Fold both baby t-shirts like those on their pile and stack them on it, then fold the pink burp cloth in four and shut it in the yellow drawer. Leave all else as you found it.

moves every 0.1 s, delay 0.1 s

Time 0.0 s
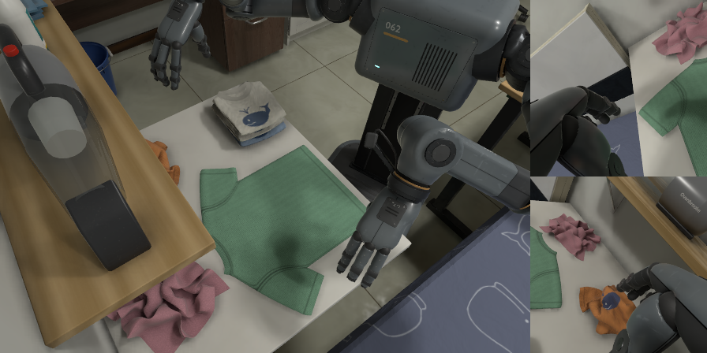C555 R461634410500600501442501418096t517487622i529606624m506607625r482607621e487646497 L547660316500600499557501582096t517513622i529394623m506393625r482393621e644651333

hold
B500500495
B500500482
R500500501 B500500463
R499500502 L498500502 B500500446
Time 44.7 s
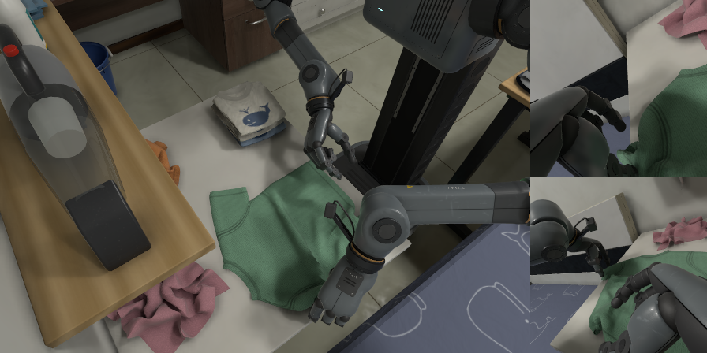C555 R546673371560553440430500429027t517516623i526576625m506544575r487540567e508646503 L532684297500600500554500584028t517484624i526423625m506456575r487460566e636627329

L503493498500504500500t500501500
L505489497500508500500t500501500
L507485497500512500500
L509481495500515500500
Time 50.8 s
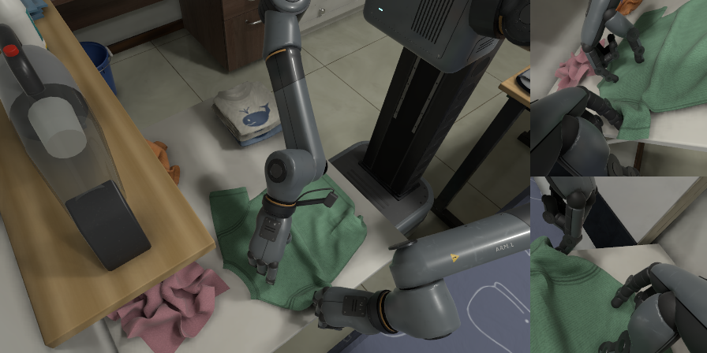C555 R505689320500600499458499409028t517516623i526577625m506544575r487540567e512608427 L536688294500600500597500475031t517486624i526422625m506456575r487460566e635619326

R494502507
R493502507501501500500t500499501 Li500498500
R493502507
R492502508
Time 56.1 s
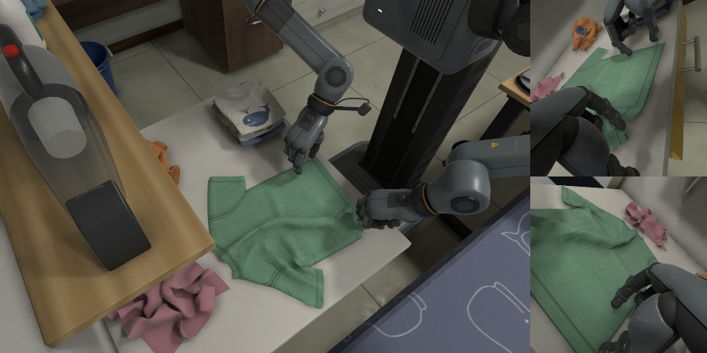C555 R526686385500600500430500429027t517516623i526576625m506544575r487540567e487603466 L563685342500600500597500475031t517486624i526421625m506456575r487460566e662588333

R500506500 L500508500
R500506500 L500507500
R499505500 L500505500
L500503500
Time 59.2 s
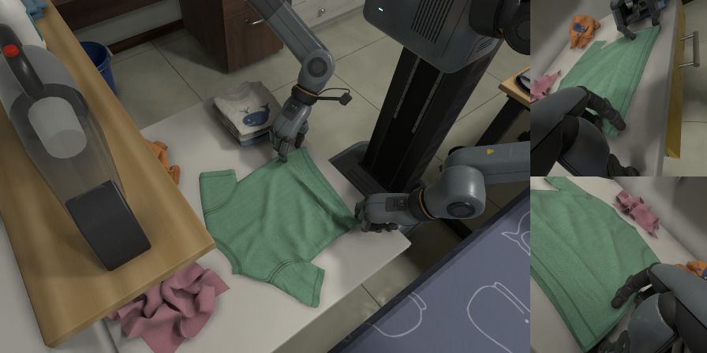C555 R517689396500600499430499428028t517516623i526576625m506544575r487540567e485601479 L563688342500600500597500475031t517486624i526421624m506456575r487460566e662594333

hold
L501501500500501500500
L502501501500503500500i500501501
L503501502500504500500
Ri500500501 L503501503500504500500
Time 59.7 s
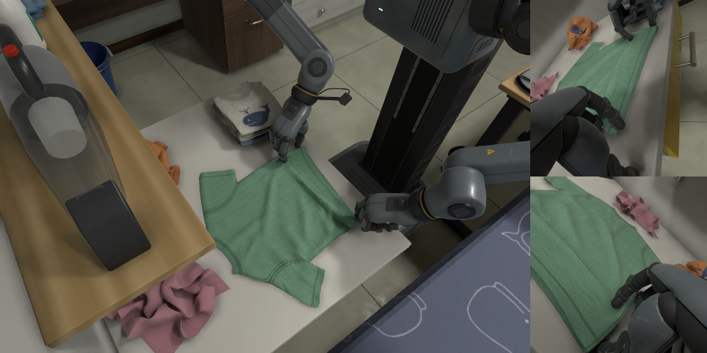C555 R517689396500600499430499428028t517516623i526576625m506544575r487540567e485601479 L564689342500600500596500472031t517486624i527420625m506456575r487460566e662593333

L504501503500505500500
L504501503500506499500
L504501504500507499500i500502500
L505501504500507499500
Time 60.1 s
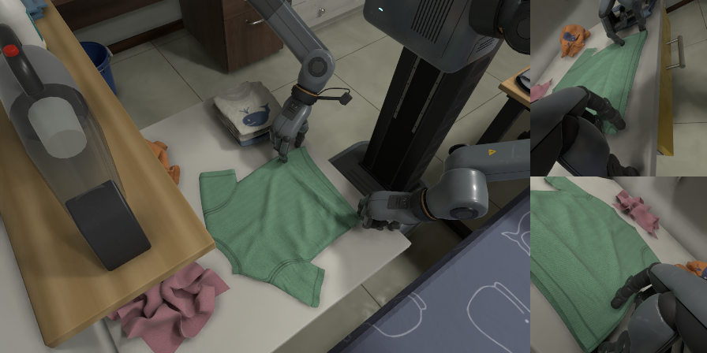C555 R517689396500600499430499428028t517516623i526576625m506544575r487540567e485601479 L565688344499600500594500465031t517486624i527420625m506456575r487460566e661591332

L505501504500507499500
Ri500501499 L505501504500507500500i500503500
L504501504500507500500
L504501503500507499500
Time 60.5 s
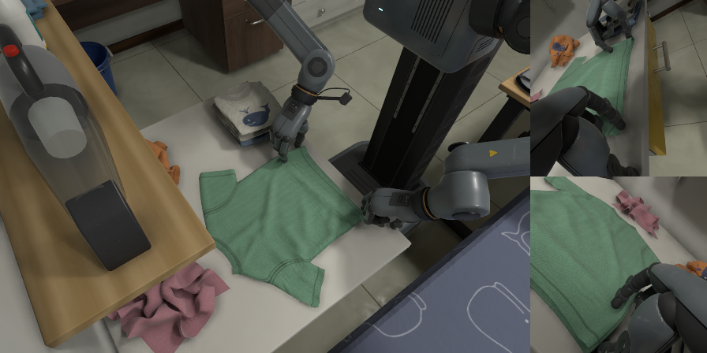C555 R517689396500600499430499428028t517516623i526576625m506544575r487540567e485601479 L567688345499600500589501455031t517486624i526421625m506456575r487460566e661589332

Ri500501500 L504500503500506499500
L504500503500505500500
L503501502500504500500
Ri500501501 L502500501500503499500i500499500
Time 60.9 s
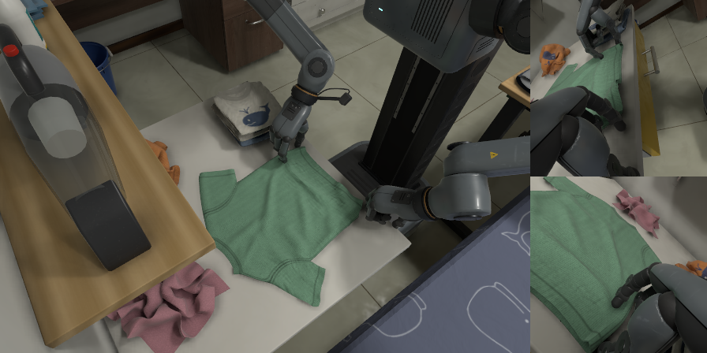C555 R517689396500600499430499428028t517516623i526577624m506544575r487540567e485601479 L568689347500600500586501449030t517486624i526423625m506456575r487460566e660588332

L501500501500502499500
Li500498500
Li500499500
Li500499500
R499501501t499499500i500502500 L499499500t500501500i500498500
R499499501 L499497500
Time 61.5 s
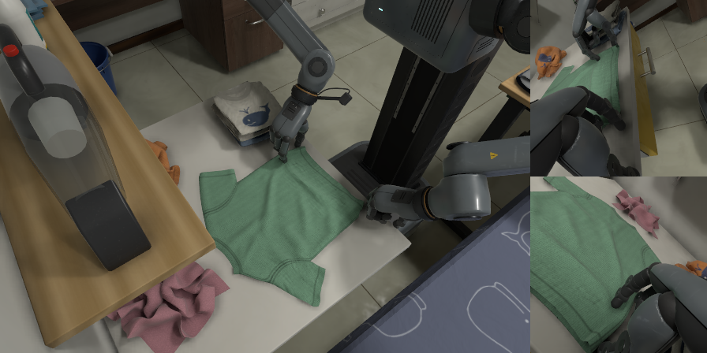C555 R517689396500600499430499428028t517516623i526576625m506544575r487540567e485601479 L569689347500600500584500446031t517486624i526421625m506456575r487460566e660589332

R500496500501499500500t500498500i501504500 L500494499t500502500i500498500
R500493499500498500500t500498500 L500492498i500499500
R501492499500497500500t500497500 L499491498t500502500i500499500
R501491500500497500500t500497500i500501500 L498490498i500499500
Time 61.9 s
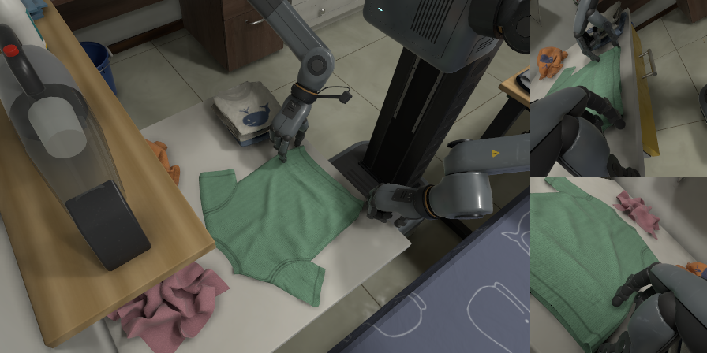C555 R517687397500600500431500427031t517514623i527580625m506544575r487540567e485599480 L569686347500600500584500446033t517488624i527419625m506456575r487460566e660586332

R501490499500496500500t500497500i500502500 L498490497t500502500i500498500
R502490498500495500500t500497500i500502500 L498490496t500502500
R502491498500495500500i500502500 L497490495t500503500i500498500
R502491498500494500500t500497500i500503500e499488501 L496491494i500498500
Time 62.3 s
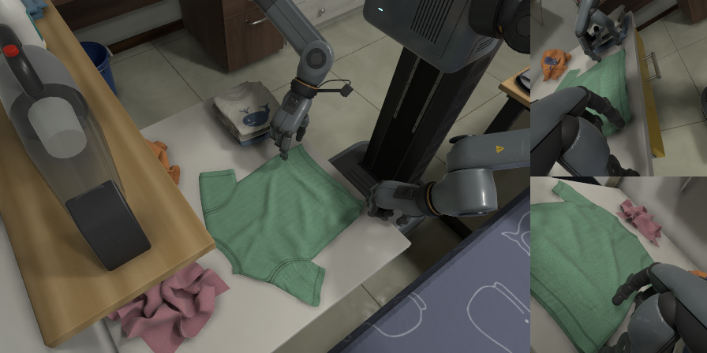C555 R518683396500600500436500424035t516511623i527582625m506544575r487540567e485596481 L568682345500600500584500446036t517490624i527418625m506456575r487460566e660583333

R503491497500492500500 L495492493t500503500i500497500
R505491495500491500500t500496500i500503500 L493492491500501500500
R507491492500490500500t500498500 L491492489t500503500i500497500
R509491489500488500500t500497500i500503500 L489492486500502500500
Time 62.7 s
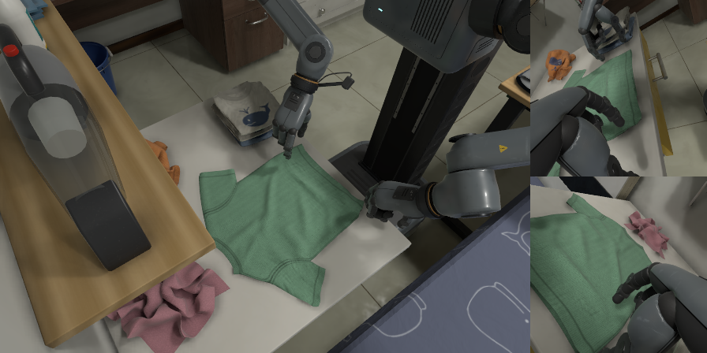C555 R519679395500600500445500417040t516508623i527585625m506544575r487540567e485592482 L566678342500600500584500446041t517493624i527415625m506456575r487460566e659582333

R511491487500486499500 L487493483500503500500t500503500i500497500
R512492485500484499500t500496500i500503500 L484493481500503500500t500503500i500497500
R514492482500483500500 L482493480500503500500t500503500i500497500e489519492
R515492481500483500500t500497500i500503500e502488483 L481494479500504500500t500503500i500497500
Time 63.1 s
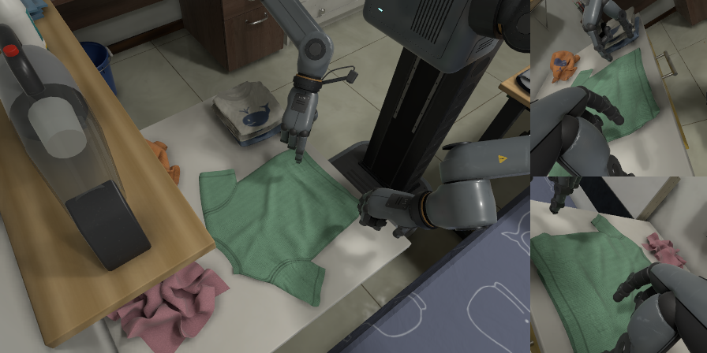C555 R524676389500600500463500407045t516505623i527588625m506544575r487540567e485588479 L560675335500600500582500443046t517496624i527411625m506456575r487460566e657588330

R517493480500482500500t500497500i500503500e503487480 L480495478499504500500t500504500i500497500
R516494480499482500500i500503500e504488480 L479496479499504500500
R517496481499482500500t500497500i500503500e504491481 L479497480500504501500t500503500i500497500
R515497482500483500500t500497500i500503500 L480498483500504501500
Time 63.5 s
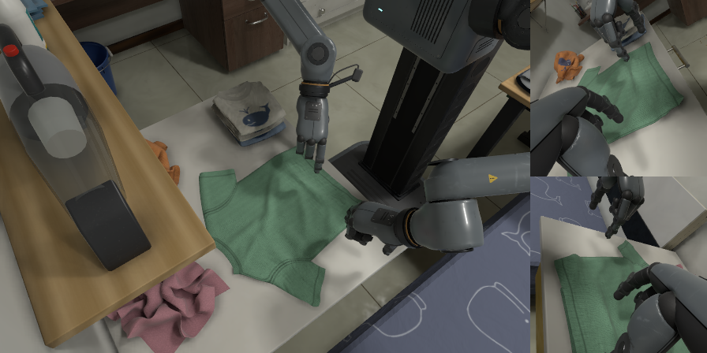C555 R531673380500600500489500401050t516501623i528592625m506544575r487540567e486583470 L552673326501600500578500438052t516500624i528408625m506456575r487460566e651598327

R514498483500484500500t501497500 L481499486500504500500t500503500i500497500
R514499485500484499500t501497500i500503500 L482499487499503500500
R514500486500485499500 L483500488499503500500t500503500i500497500
R513500486499485500500t500497500i500503500 L484500489500503500500
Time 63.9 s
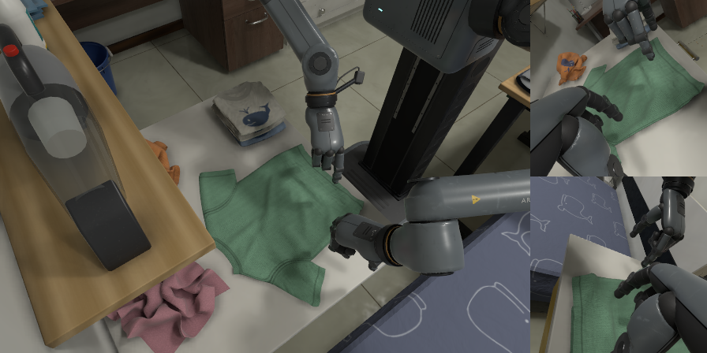C555 R537672373500600500514500401056t517497623i528595625m506544575r487540567e489579462 L543672319500600500575500434057t516504624i528405625m506456575r487460566e643606324

R513501486499486500500i500502500 L484500489500503500500t500502500i500497500
R513501487500486500500t500497500i500502500 L484500489500503500500t501501500
R512501488500487500500i500502500 L485501490499503500500t501502500i500498500
R512500488500488500500t500498500i500502500 L486501491499503500500
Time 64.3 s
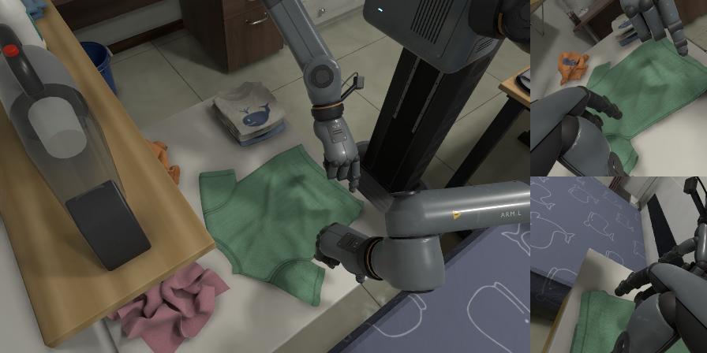C555 R543672367500600500535500406061t517494623i528598625m506544575r487540567e493575452 L536672314500600500571500430061t516506624i528401625m506456575r487460566e634611323

R512501489500488500500t500498500i500502500 L487501492500503501500t500502500i500498500
R511501490500489500500 L488501493500502501500
R510502491500490500500t500499500i500501500 L488502493500502500500t500502500i500499500
R509502491500490500500t500499500i500501500 L489502494500502500500
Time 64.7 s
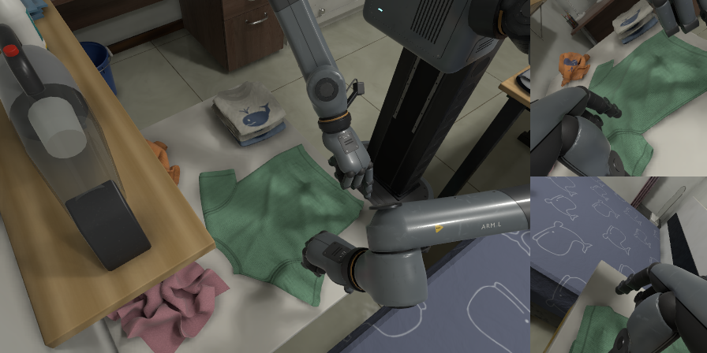C555 R548673362500600500551500414065t516491623i529602625m506544575r487540567e500569443 L530673311500600500568500427065t517509623i529398625m506456575r487460566e626614323

R508502492500491500500t500499500i500501500 L490502495499502500500t500502500i500499500
R508502493500492500500 L491502496499502500500
R508502494500493500500t500498500i500501500 L492502496500502500500
R506502494500493500500 L493502497t500501500i500498500
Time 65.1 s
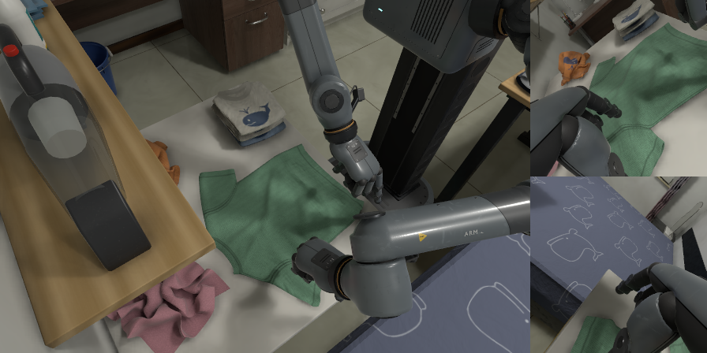C555 R552674358500600500563500422067t516490623i529602625m506544575r487540567e508565435 L526674308500600500566500425067t517511623i529398625m506456575r487460566e620616323

R505502495500494500500 L494501497500501500500
R503501498 L497501498
hold
hold
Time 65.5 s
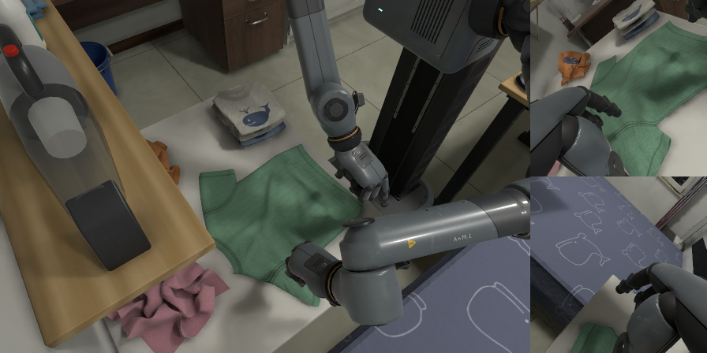C555 R554674356500600500569501427068t516489622i529603624m506544575r487540567e514564431 L524674307500600500565500424068t517512622i529397624m506456575r487460566e616616324

hold
hold
hold
Li500499500m500499508r500500503
R500500500 Lt500501500i500498500m500494527r500501519
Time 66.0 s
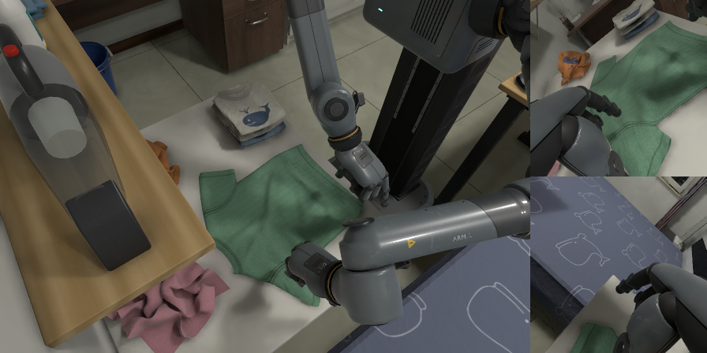C555 R554674356500600500569500427068t516489622i529603624m506544575r487540567e513564431 L524674307500600500565500424068t517511622i529397624m506456575r487460566e616616324

Li500498500m500462546r499479546
Lm500440538r496445550
Lm500447519r495442532
Lm500475502r497460507
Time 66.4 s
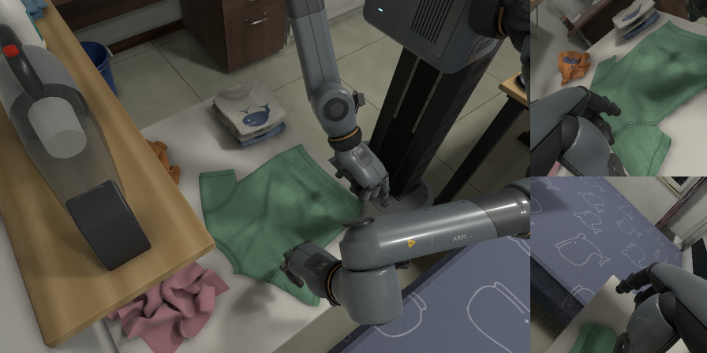C555 R554674356500600500569500427068t516489622i529603624m506544575r487540567e513564431 L524674307500600500565500424080t516512622i529395624m506435616r487452604e616616324

Li500499500m500491499r498483498
Lr499489498
Lm500497500
Ri500501500m500500502
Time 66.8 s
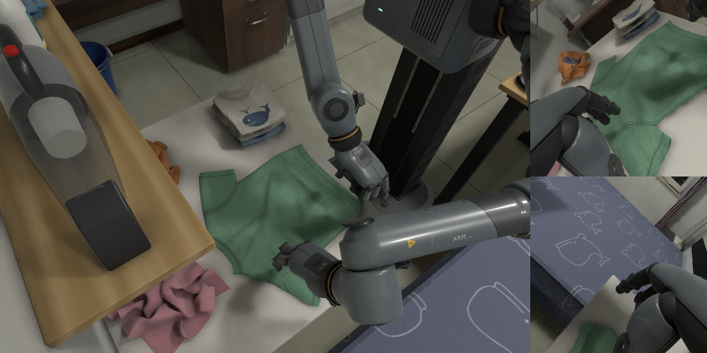C555 R554674356500600500569500427068t516489622i529603624m506544575r487540567e513564431 L524674307500600500565500424096t516512622i529393623m506394625r482397621e616616324

Rm500502515r500499508
Rt501499500i500502499m500519537r500505531
Rm500550545r498536551
Rt500499500i500503499m500557531r495564542
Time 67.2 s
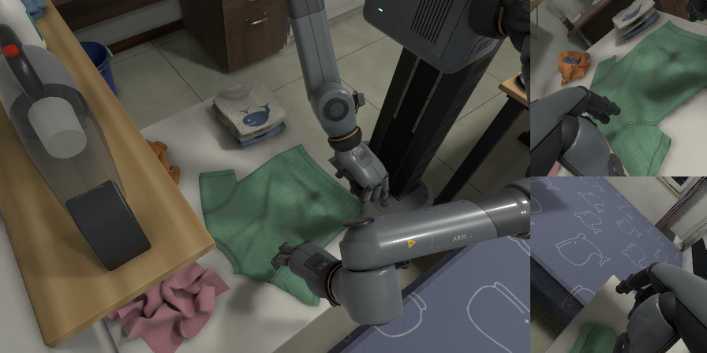C555 R554674356500600500569500427070t517488622i529603625m506547594r487539580e513564431 L524674307500600500565500424096t516512622i529394623m506393625r482393621e616616324

Rm500536511r495558519
Rm500519500r498528502
Rm500509499r499511498
Rt500501500i500499500m500503499r500502499 Li500501500m500501500r500501500
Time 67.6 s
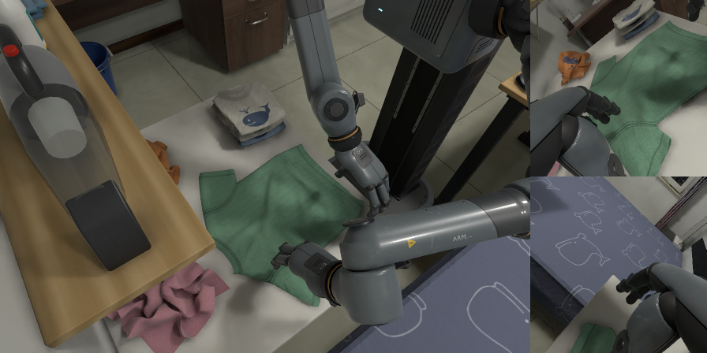C555 R554674356500600500569500427096t517487622i529605624m506601625r482602622e513564431 L524674307500600500565500424096t516512622i529394623m506393625r482393621e616616324

R500501500t500502501m500499500 Lt500498501r500502500
R500502500t500504501i500499500m500499500 L500502500t501500500i500502501
R501502500i500501500m500497500r500498500 L499503500i500504501r500504500
R501503500t500504501i500501500m500499500 L500503500t500495502i499508502m500503500r500505500
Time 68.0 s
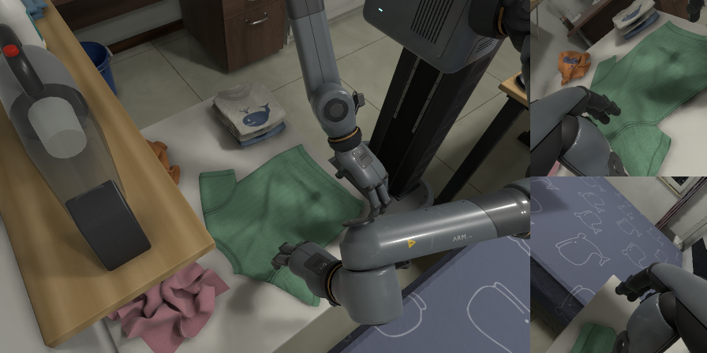C555 R554675356500600500569500427096t517489622i528601625m506604625r482604621e513564431 L524675307500600500565500424096t517512622i529395624m506394625r482395621e616617324

R500503500t500504501i500500499r500496500 L500502500i500504501r500502500
R500503500t500507501i500498500m500499500r501494500 L500502500t500494501i500502500m500505500r500503500
R500502500t500504500m500496500r500497500 L500502500t500495500i500502499m500505500r500504500
R500502500t500503500i500500499m500495500r500496500 L500503500t500496500i500503500m500505500r500505500
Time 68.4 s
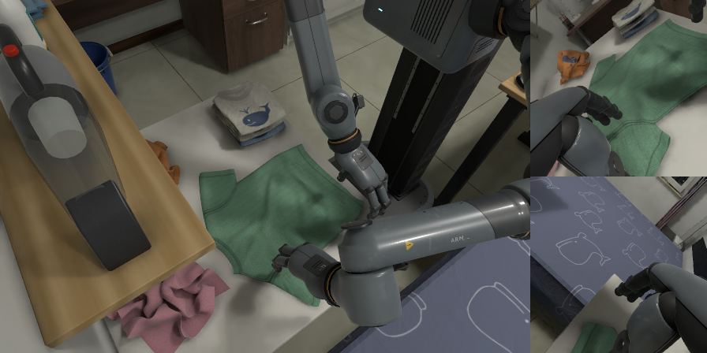C555 R554676356500600500569500427091t517494624i528599626m506603625r483601621e513565430 L524676307500600500565500424092t517507624i528401625m506396625r483399621e616617324

R500502500t500502499i500502498m500495500r500496500 L500503501t500496500i500504500m500505500r500505500
R500503500500499500500t500503500i500501498m500495500r500495500 L500502501t500497500i500504500m500505500r500504500
R500503500t500504500i500497498m500495500r500496500 L500502500t500496500i500504500m500505500r500504500
R500503500t500504500m500495500r500496500 L500503500t500499500i500501500m500501500r500505500
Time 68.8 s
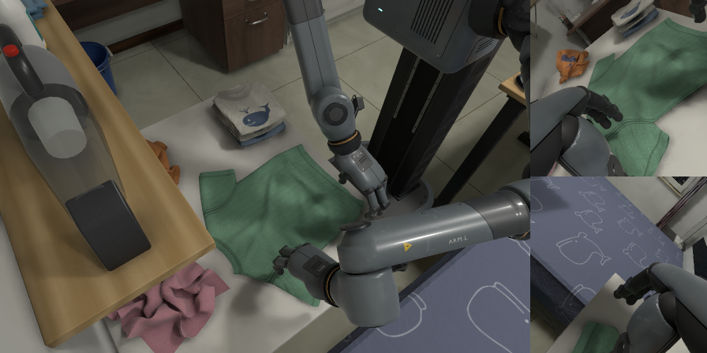C555 R554677356500600500569500428080t517499623i528595627m506597624r483594621e513566430 L524677307500600500565500424079t517501624i528406625m506404625r483406621e616618324

R500502501t500504500i500500499m500495500r500496500 L500503500t500494500i500503500m500502500
R500502501t500504500i500497500m500495500r500496500 L500502500t500498500m500503500
R500503500t500504500i500496500m500495500r500496500 L500502500t499496500i500504500m500505500r500503500
R501503500t500504500m500495500r500496500 L500503500t499496500i500504500m500505500r500504500
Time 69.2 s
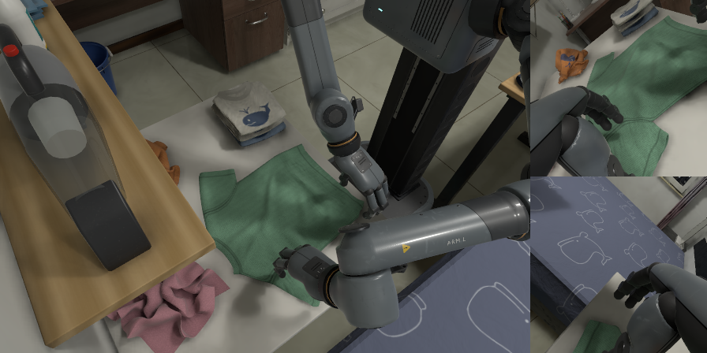C555 R554678356500600500569500428070t517504624i528592625m506590624r484589621e512567430 L523678307500600500565500424071t517496624i528410625m506407625r484410621e615618324

R501502500t500504500i500496500m500495500r500496500 L501503500i500504500m500505500r500505500
R500502500t499504500i500496500m500495500r500496500 L501502500t500497500i500504500m500505500r500504500
R500503500t499505500i500496500m500496500r500496500 L500502501t500497500i500504500m500505500r500504500
Rt500505500i500496500m500496500r500496500 L500503501t500497500i500505500m500505500r500504500
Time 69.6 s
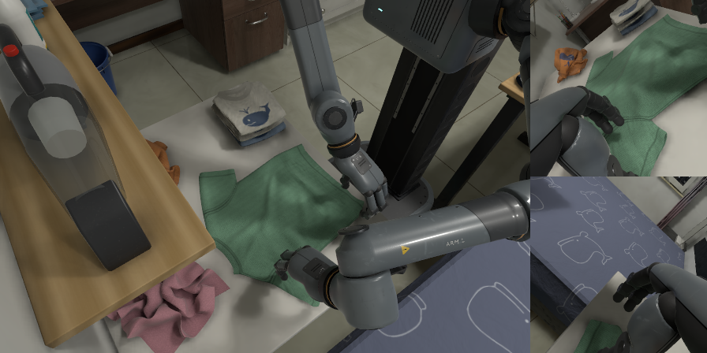C555 R555679356500600500569500428061t517508624i527587625m506585625r484585621e512569430 L524679307500600500565500424063t516493624i527414625m506413625r484415621e615618325

R500502500t500504500i500496500m500496500r500496500 L500503500t500496500i500505500m500505500r500504500
R500503500t500504500i500495500m500496500r500496500 L500502500t500496500i500505500m500505500r500504500
R501503501t500504500i500495500m500496500r500495500 L500502500t500496500i500505500m500505500r500504500
R501503501t500504500i500495500m500496500r500496500 L500502500t500496500i500504500m500504500r500504500
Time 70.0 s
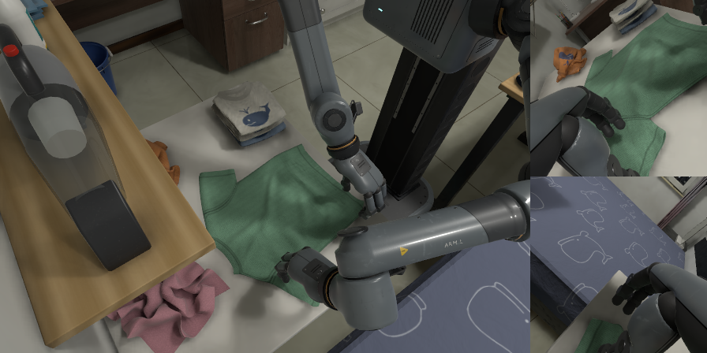C555 R554681356500600500569501428049t517514624i527581625m506579625r485579621e512570430 L524680307500600500565500424052t517489624i527420625m506420625r484420621e615619325

R500503500500499500500t500504500i499495500m500496500r500496500 L500502500t500496500i500504500m500504500r500504500
Rt500504500i499495500m500496500r500496500 L500503501t500496500i500504500m500504500r500504500
R500502500t500504500i500495500m500496500r500495500 L500503500t500496500i500504500m500504500r500504500
R501503500t500504500i500495500m500496500r500496500 L500502500t500495500i500504500m500504500r500504500
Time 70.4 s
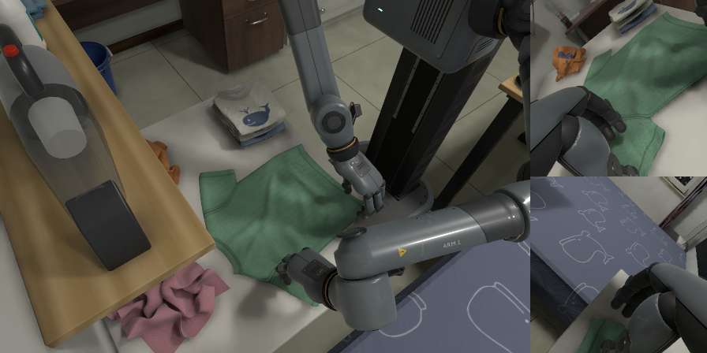C555 R555682356500600500570501429039t517519624i526574625m506574625r485574621e512571429 L524682307500600500565500424042t517484624i526426625m506425625r485425621e615620325

R500503500t500504500i500495500m500496500r500496500 L500502500t500495500i500504500m500504500r500504500
R500502500t500504500m500497500 L500503500t500495500
Ri500497500m500499500 Lt500498500m500501500r500502500
R501501500t499500500i500500499 Lt500494498i500504499m500502499
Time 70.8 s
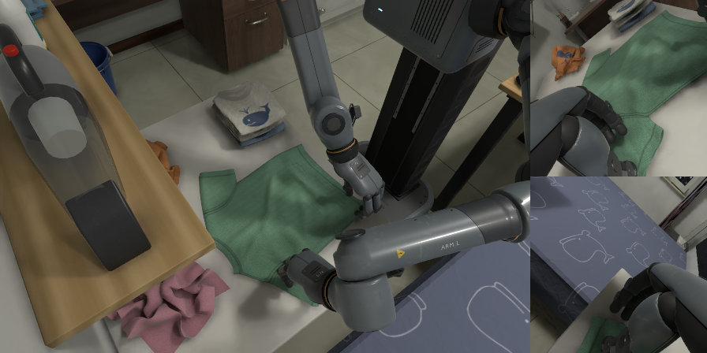C555 R555683356500600500570501429030t517523624i525569625m506569625r485569621e511572429 L524683307500600500565500424032t517479624i526430625m506430625r485429621e615620325

Rt500501500m500499500 Lt500498500i500501500m500501500
R500500501i500501500 Li500499500
hold
R500501500 L500501500
